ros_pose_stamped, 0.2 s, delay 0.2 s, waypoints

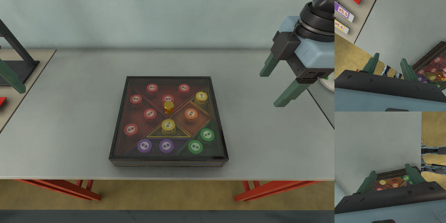R 459 -233 166, 0 1 -100, -100 0 0, 80. L 429 342 177, 0 -1 -100, 42 -91 1, 60. Base. Head 0 55. Camera 211 0 419, 58 0 -82, 0 -100 0
right_pose: {position: {x: 0.4594, y: -0.2334, z: 0.1655}, orientation: {x: -0.706, y: 0.708, z: 0.002, w: 0.004}}
right_gripper: {position: 0.0801}
left_pose: {position: {x: 0.4293, y: 0.3417, z: 0.1775}, orientation: {x: 0.977, y: 0.212, z: -0.002, w: 0.003}}
left_gripper: {position: 0.0601}
base: {forward: 0.0000, left: 0.0000, turn_left: 0.000}
head: {pan: 0.002, tilt: 0.958}

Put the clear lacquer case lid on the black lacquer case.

finished: true
